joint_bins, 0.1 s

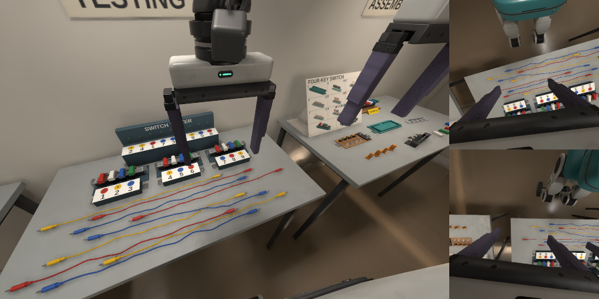R joints -6 122 34 102 -52 106 -151, 343 -375 361, 0 0 -100, 0 100 0, 128. L joints 140 -2 -111 82 -37 82 -110, 368 -68 302, 0 0 -100, 0 100 0, 128. Torso joints 332. Base. Head -14 42. Camera 153 -20 508, 72 -18 -67, -24 -97 0

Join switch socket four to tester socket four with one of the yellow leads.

128 128 128 128 128 128 128 255 128 128 128 128 128 128 128 255 128 139 128 128 128 128
